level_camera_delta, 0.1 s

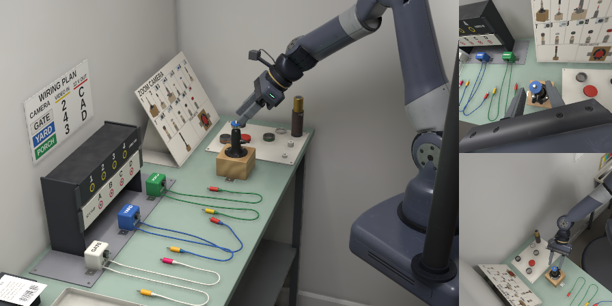R 30 754 1551, -67 75 -1, -2 0 100, 42. Camera 912, 0 49 87, 100 0 0

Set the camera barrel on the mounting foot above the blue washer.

R538493510500503500507
